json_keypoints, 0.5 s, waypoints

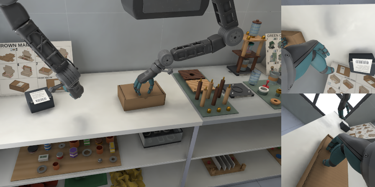R 75 23 89, 6 0 -100, 7 100 1, 40, tips 15 20 124, 21 75 125, 4 74 125, -12 75 122. L 114 417 158, 90 28 -35, 13 58 80, 49, tips 15 -15 125, 21 -79 125, 4 -79 125, -12 -80 122. Base. Camera -872 456 762, 77 -33 -55, -37 -93 5
{"right": {"points": [67.8, 22.8, 208.7, 72.6, -6.5, 88.7, 76.9, 52.9, 89.1], "thumb": [14.7, 19.7, 124.2], "index": [21.1, 74.6, 125.5], "middle": [4.1, 74.0, 124.9], "ring": [-12.4, 75.2, 121.6]}, "left": {"points": [6.8, 383.3, 199.9, 118.8, 436.9, 186.1, 109.7, 396.6, 130.3], "thumb": [15.1, -14.6, 124.6], "index": [21.1, -79.1, 125.4], "middle": [4.2, -79.0, 125.2], "ring": [-12.1, -80.3, 121.8]}, "base": [0.0, 0.0, 0.000]}

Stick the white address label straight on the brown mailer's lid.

{"right": {"points": [66.8, 20.0, 202.8, 71.9, -10.3, 82.8, 76.2, 50.8, 83.2], "thumb": [16.7, 17.5, 125.2], "index": [21.2, 74.3, 124.8], "middle": [4.1, 74.2, 124.9], "ring": [-12.4, 75.4, 121.6]}, "left": {"points": [-14.4, 497.0, 141.5, 106.2, 525.8, 156.4, 96.2, 519.9, 88.2], "thumb": [15.1, -14.3, 124.7], "index": [21.1, -79.1, 125.1], "middle": [4.0, -78.2, 125.2], "ring": [-12.2, -80.1, 121.7]}, "base": [0.0, 0.1, 0.000]}
